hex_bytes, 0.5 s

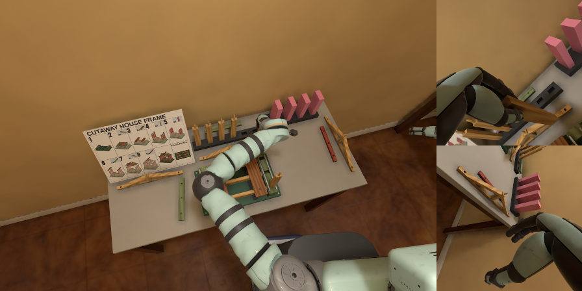R 856 980 500, 11 92 37, -96 1 28, 61, tips 13 3 104, 18 76 105, 3 76 105. L 161 895 483, -1 100 1, 25 1 -97, 9, tips 11 -27 105, 17 -49 104, 3 -49 104. Base. Camera 1175, -2 91 42, 100 2 0

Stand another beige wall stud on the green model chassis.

8008008008008008003FE80080080080080080080080080089DCE9815800800800FFF800800800800800800800800800800800800
